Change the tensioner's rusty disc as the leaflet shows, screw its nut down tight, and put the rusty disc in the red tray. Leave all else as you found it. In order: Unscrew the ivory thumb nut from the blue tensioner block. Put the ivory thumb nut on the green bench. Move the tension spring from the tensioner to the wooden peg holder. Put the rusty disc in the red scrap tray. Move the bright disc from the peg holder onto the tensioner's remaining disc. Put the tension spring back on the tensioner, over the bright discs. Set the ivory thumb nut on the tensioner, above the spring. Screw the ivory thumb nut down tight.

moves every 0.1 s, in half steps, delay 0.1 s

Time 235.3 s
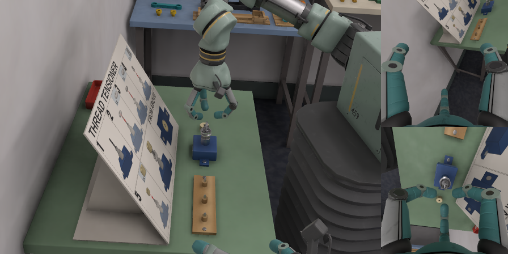C534 R520657497500600500405500532034t500475632i522513633m479512632e535593566 L524632356442544568575496566142t500582647i571459647m429459647e617579347

R505562610500484500500t500499501
R506570594500486500500
R505570568501488502500
R505562541501490502500
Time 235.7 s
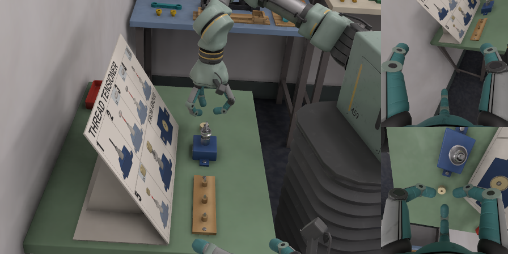C534 R520666514500600499403500524036t500474633i522513633m478513632e541599581 L524632357442544568575496566142t500582647i571459647m429459647e617579347

R502550520
R503534508500496500500
hold
R501504502
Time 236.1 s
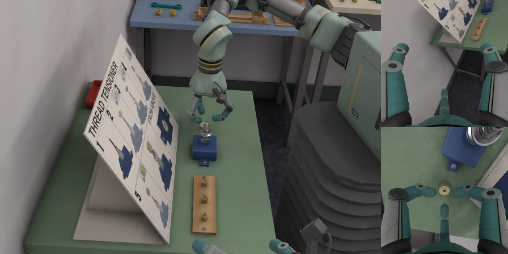C534 R520676519500600500402500519036t500473633i522513633m478513632e542605585 L524632356442544568575496566142t500582647i571459647m429459647e617579347

hold
hold
R500510500t500501500
R500522500500502500500
R500530500
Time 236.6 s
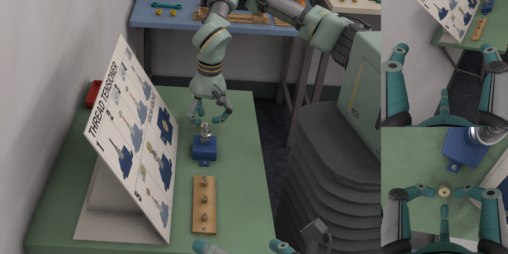C534 R520677519500600500402500519036t500474633i522513633m478513632e542605585 L524632356442544568575496566142t500582647i571459647m429459647e617579347

R501530502
R501526502
R502520503t500504500i497498500m503498500
R501514502500500500500t500505500i496497500m508495500
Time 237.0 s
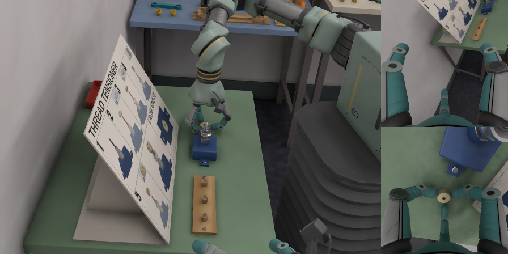C534 R520682519500600500402500520035t500475633i522513633m478513632e541608585 L524632356442544568575496566142t500582647i571459647m429459647e617579347

Ri496497500m504497500
R501502502t500504500i496497500m504497500
Ri496498500m503498500
Rt500503500i496498500
